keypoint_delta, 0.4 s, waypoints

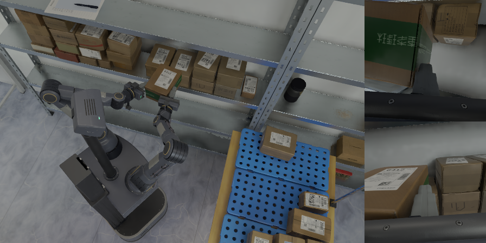R -14 1342 952, 30 -4 95, 95 -1 -30, 0. L -176 1337 981, 57 35 75, -81 6 59, 0. Base. Camera 2583, 2 87 49, 100 -2 0

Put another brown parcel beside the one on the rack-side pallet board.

R486498501486498502495498502 L507499498505497498511496492 B503497493
